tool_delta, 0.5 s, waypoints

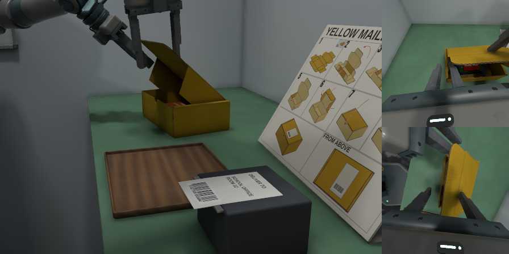R -82 110 965, 5 98 18, 90 -12 42, 87. L -129 132 1096, 65 69 31, 47 -5 -88, 24. Base. Camera 290, 0 29 96, 100 1 0

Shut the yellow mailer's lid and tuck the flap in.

R497475527501496500499 L553453524488472506502
